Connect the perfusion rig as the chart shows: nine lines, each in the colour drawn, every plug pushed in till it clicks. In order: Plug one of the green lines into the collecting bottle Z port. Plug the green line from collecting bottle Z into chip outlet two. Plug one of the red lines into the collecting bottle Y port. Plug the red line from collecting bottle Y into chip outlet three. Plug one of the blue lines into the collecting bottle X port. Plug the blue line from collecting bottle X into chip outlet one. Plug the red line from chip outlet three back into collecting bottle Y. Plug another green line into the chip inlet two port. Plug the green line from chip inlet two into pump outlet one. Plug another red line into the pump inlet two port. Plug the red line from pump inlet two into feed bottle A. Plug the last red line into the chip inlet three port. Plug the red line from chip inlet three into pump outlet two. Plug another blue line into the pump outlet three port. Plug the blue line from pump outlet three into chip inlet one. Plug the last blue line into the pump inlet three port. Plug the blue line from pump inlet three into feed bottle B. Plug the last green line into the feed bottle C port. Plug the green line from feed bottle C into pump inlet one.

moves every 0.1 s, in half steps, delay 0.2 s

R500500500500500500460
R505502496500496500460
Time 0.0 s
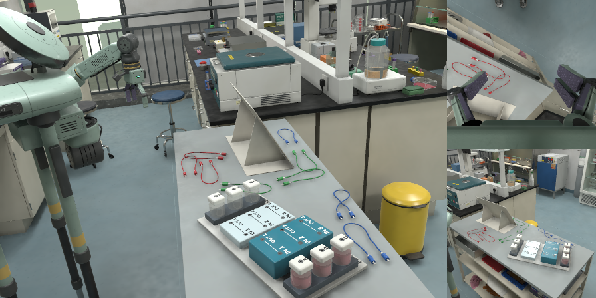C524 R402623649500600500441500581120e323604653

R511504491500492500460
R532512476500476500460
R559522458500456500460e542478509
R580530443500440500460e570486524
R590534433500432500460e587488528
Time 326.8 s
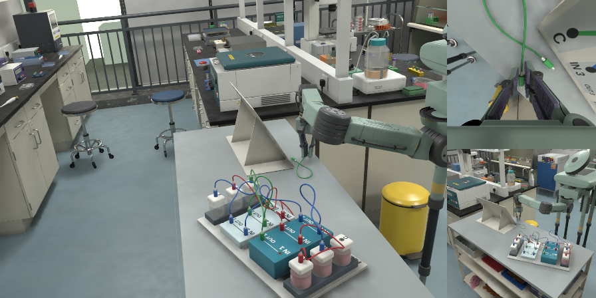C524 R570673616500600501420499560011e569612525

R511460399499560498500e519512405
R507476381499562498500e526524389
R506484374497562500500e533532388
R505486370497562500500e545534383
R505486370499562498500e566510383
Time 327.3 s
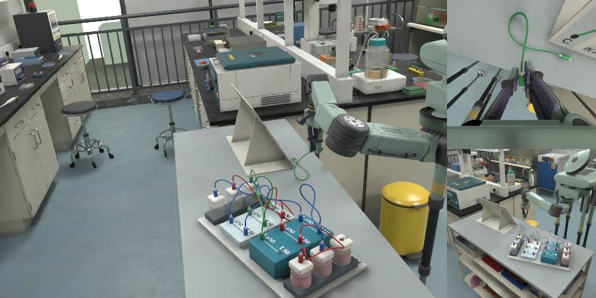C524 R573661586499600501470499595011e576615499

R505488370499562498500e587488384
R507488373500562500500e598496387
R510490373504562502500e611510393
R510492370508562503500e628520394
R513492371510562505500e641522404
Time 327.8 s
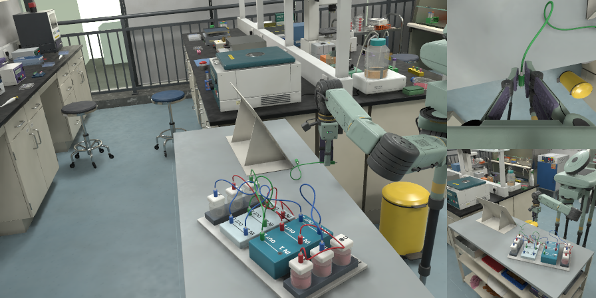C524 R575658552499600504527496596011e599617469

R514492375510562505500e643526421
R514494375511562507500e645526439
R513494371512562508500e648520455
R513492371512560511500e641516472
R513492373513558512500e627512486
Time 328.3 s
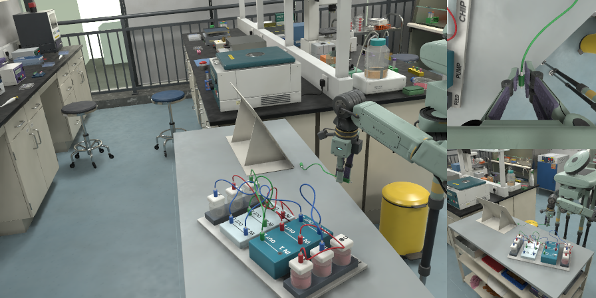C524 R579656518498599517575491565011e638624449

R510490376514556514500e611512495
R501484378526548518500e589520500
R491476379540538519500e558532500
R483472381550528518500e528530499
R474470386554522520500e502516499
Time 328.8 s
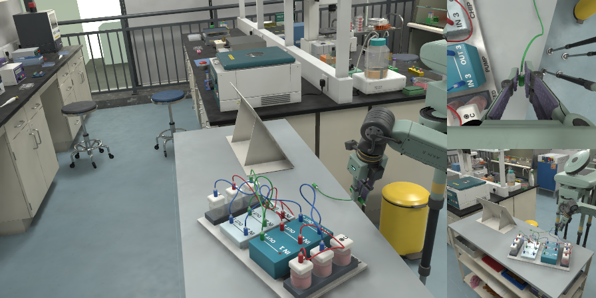C524 R580652488495592539596493529011e664630447

R457472400554516520500e466516494
R440478417551510517500e431532493
R424494444544506512500e412538496
R422510470535502507500
R440520488521500503500
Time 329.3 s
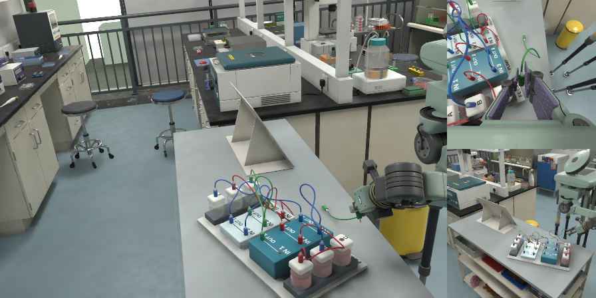C524 R567646463490562578599500514011e654638446

R468528496508500501500
R486522502
R496514501
R498506501
hold
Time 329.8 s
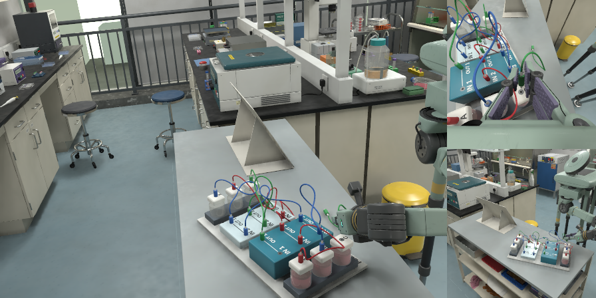C524 R559651462489553584599500513011e645643446

hold
hold
hold
R500510497
R500518494503500500500
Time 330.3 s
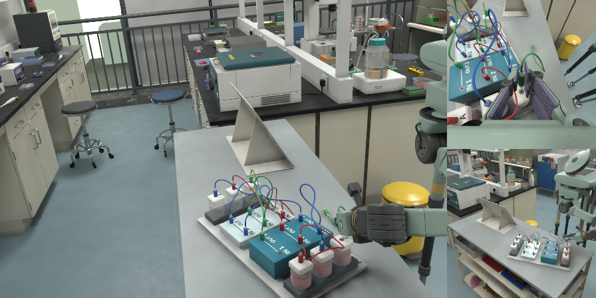C524 R559651462489554584599500513011e645643446

R500518497
R500512500
R500510497
R500510494
R501506492
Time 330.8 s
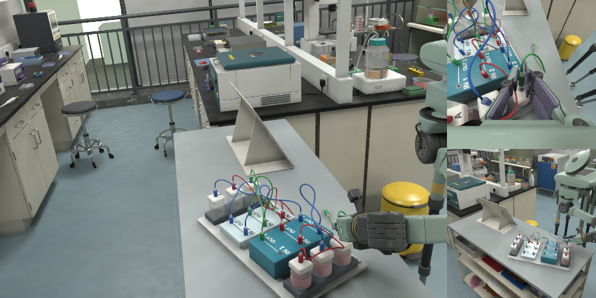C524 R559655461489552585599500513011e645645446

R501502486497500500500
R501500483492500499500
R501500483485498497500
R500502487475498495500
R501502492465500496500e516440500
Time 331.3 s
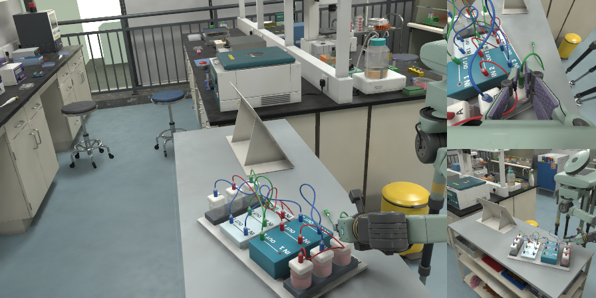C524 R559654459489556582599500513012e645643446

R499502496462500496500e517424501
R500502497464500494500
R500502497476498497500
hold
R500502497497500500500
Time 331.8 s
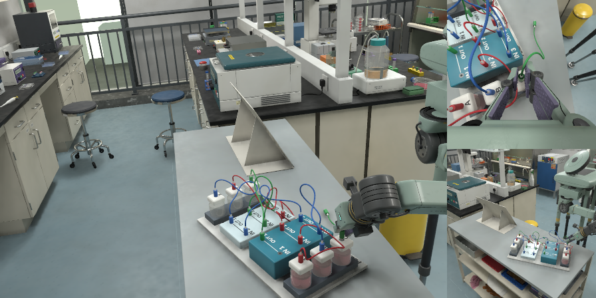C524 R559654458491577563599500513011e648630447

hold
hold
hold
hold
hold
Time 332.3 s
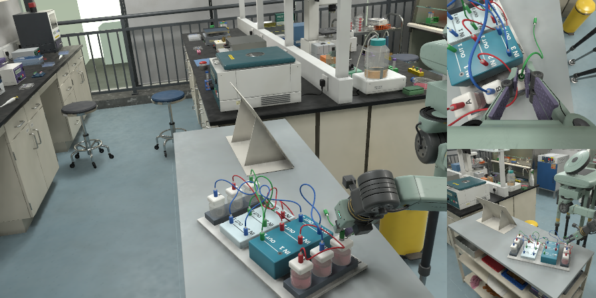C524 R559654458492577563599500513011e648629447

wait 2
R499502498500500500494
R499502498500500500494
R499502498498500501494
hold
R499504498
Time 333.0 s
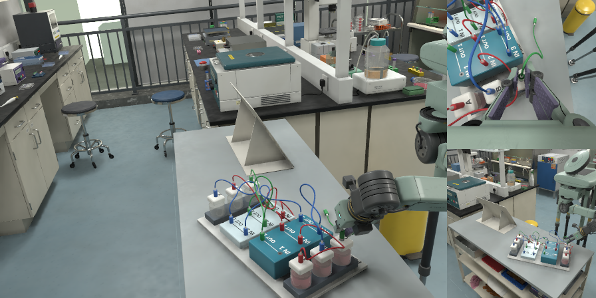C524 R559654458492577563599500513011e648629447

R499512498
R499520498
R497526500499498498500
R497530500
hold
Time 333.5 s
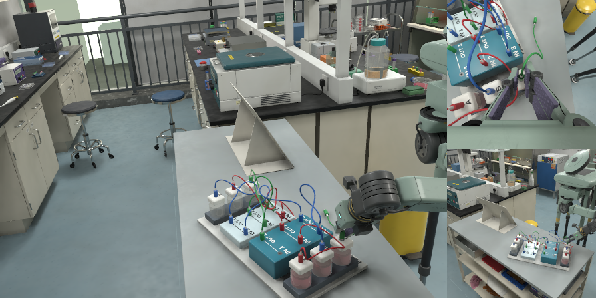C524 R559655458491577563599501513011e648630446

hold
hold
R497512500
R497504500499500498513
R497502500
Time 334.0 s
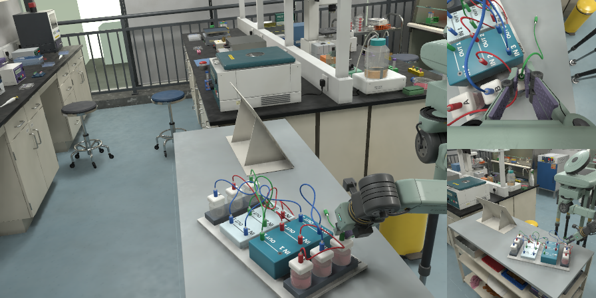C524 R559656458491577563599500513011e648631446

hold
R500498500
hold
R502496496
R502488490
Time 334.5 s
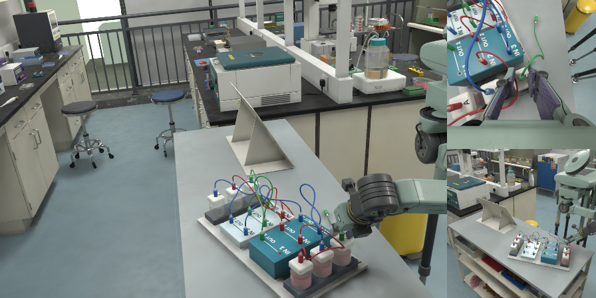C524 R559656458492577563599500513024e648631447

R503468479
R504448471499500498500e485462507
R508434472496492493500e493430514
R512430487495482485500e504422517
R519446516491464474500e527430516
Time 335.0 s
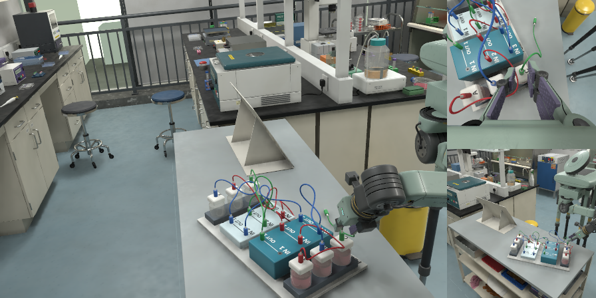C524 R560644452492579561598497517024e646622448

R524468543486450462500e543440516
R526482562485440458500e551440520
R527486569485434458500e547456515
R527488572483428459500e539480509
R524490571483428462500e529488507
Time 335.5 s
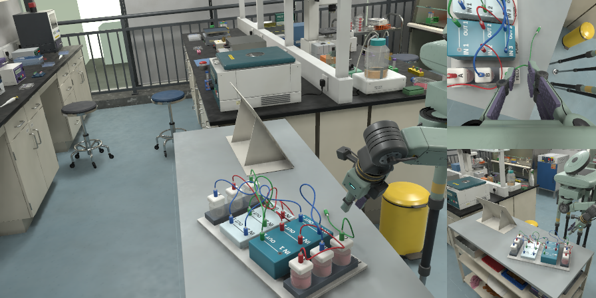C524 R567636466493588546571471564024e656606453

R517500569486428465500e515496503
R511508569487426466500e503498500
R503520571488422471500e493498501
R494528570489422472500e480508496
R492532570492422475500e469510495
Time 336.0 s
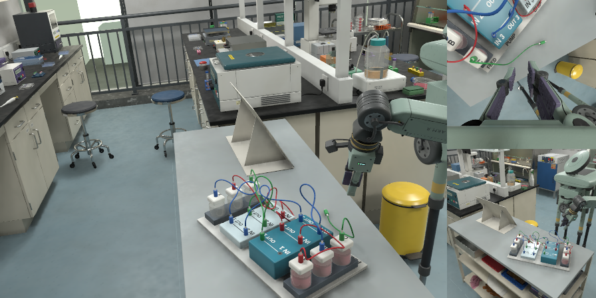C524 R570639485495595529503471596024e660604454

R489534570492422478500e467502499
R490534572490420479500e459506498
R492534570489420481500e451510497
R490538566489418483500e448506500
R489542562488420486500e443510501
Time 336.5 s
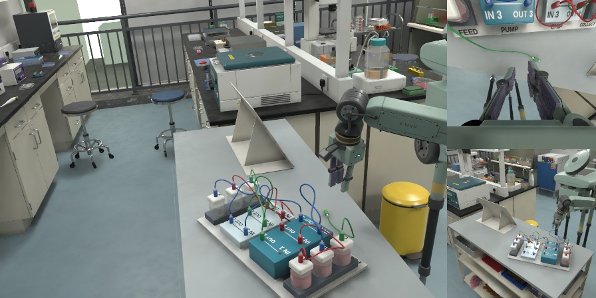C524 R568647502497598519440484578024e649605453

R490548556487420488500e439514502
R490558550485420489500e438508508
R492566543486428493500e445506510
R496570535487440498500e450518506
R495570522492460499500e459536498
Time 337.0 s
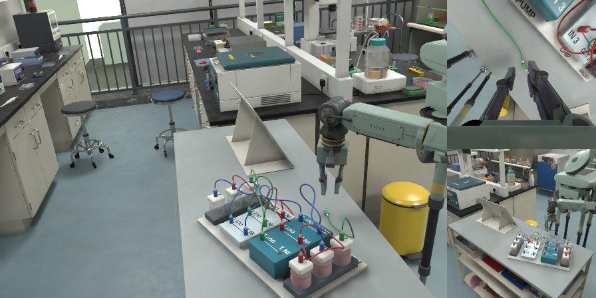C524 R565661516500600504402499520024e634607455

R498566510497480500500e475536495
R500544503e490524495
R501522502500498500500
hold
hold
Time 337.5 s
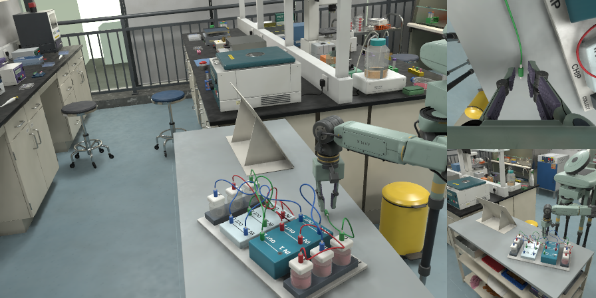C524 R565675519500600500400500501024e627614454

hold
R500500500
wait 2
R502510499
R502520499
R502528499500498500500
R502532499
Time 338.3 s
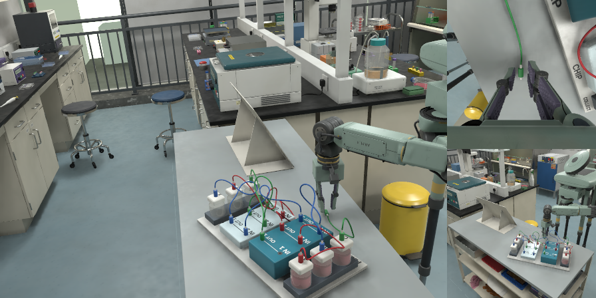C524 R565677519500600500400500501024e627615454

R502528499
R500518500
hold
hold
R500502500501500502485
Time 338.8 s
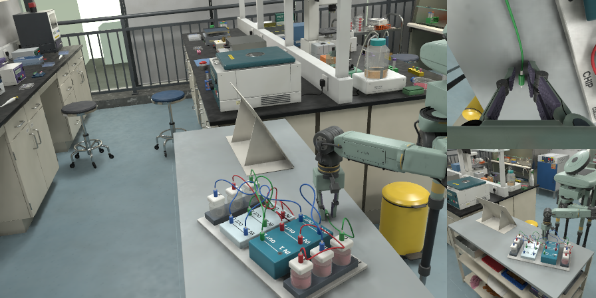C524 R565683519500600500400500500024e627617453

hold
R500502500500500500500
hold
hold
hold
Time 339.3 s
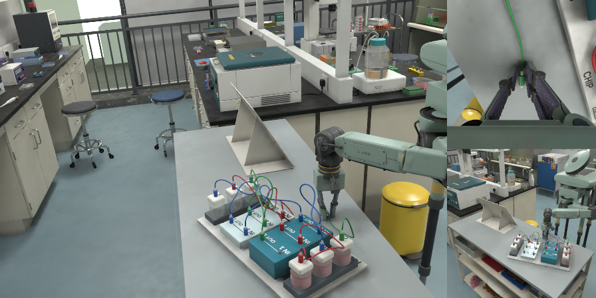C524 R565683519500600500400500500012e627617453

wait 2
R500494500
R500482500500502500500
R502458499501510502500
R503434497501524502500
R506416498503546503500
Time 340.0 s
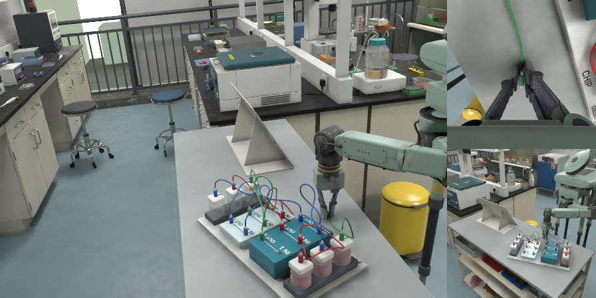C524 R565679519499600501400499503011e628615453

R507410496505564503500e513506494
R509406495507576505500
R509406495506580508500
R510406497505582509500e513488500
R512406495503582510500e511480504
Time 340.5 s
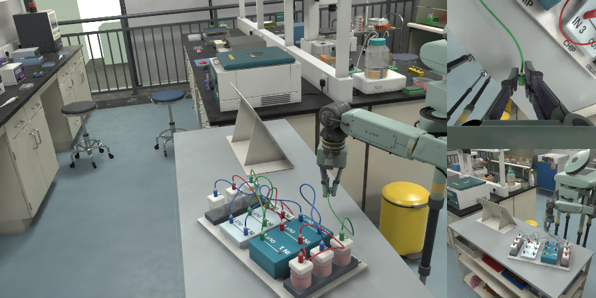C524 R567655518496600507418493556011e632616452

R510404494502580512500e514470507
R509406495503580513500e506476508
R509412495503574513500e505476509
R507422496502566512500e504476507
R506448498499546508500e498484507
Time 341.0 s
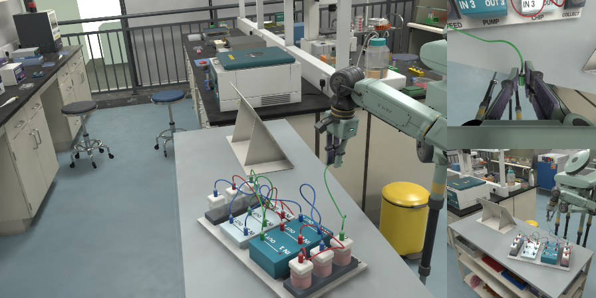C524 R570630517492599514477484596011e635609454

R503472500501526504500e493496504
R500490500501510502500
R499496498500504500500
hold
R500502500
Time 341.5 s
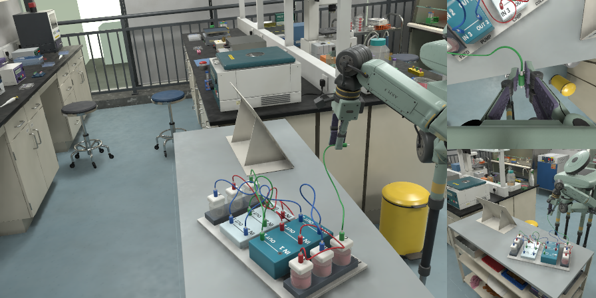C524 R571622516491598516500484599011e634607454

hold
hold
B500502500
B502506500
B503512500
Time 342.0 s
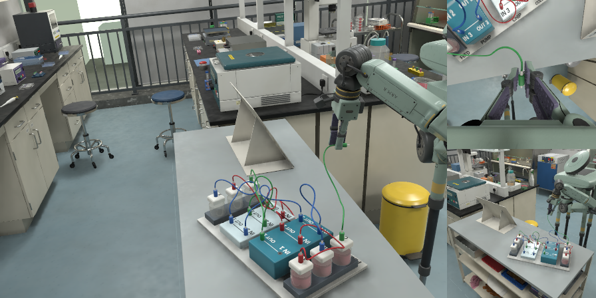C524 R571622516491598516501484599011e634608454

B505518500
B506524500
B508529500
B509533500
B510537500
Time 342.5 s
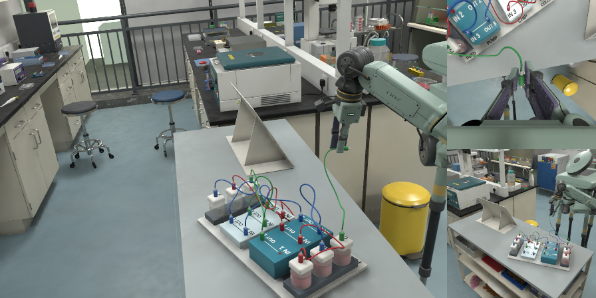C524 R570622507491598516501484599011e633607444

B510540500
B511542500
B511542500
B511541500
B511539500
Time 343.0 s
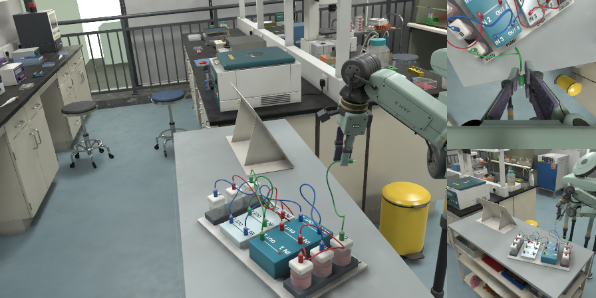C524 R567622485491598516501484599011e630608421

B510538500
B509535500
B508531500
B507526500
B505521500
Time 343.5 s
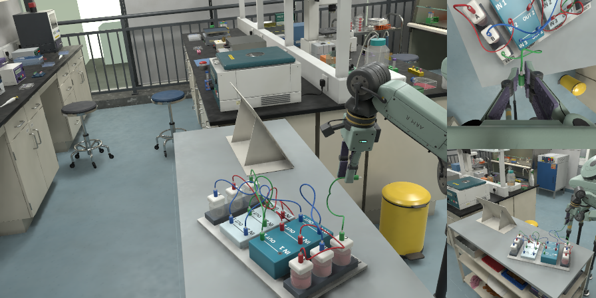C524 R564622463491598516501484599011e627608401

B504514500
B502508500
hold
hold
hold
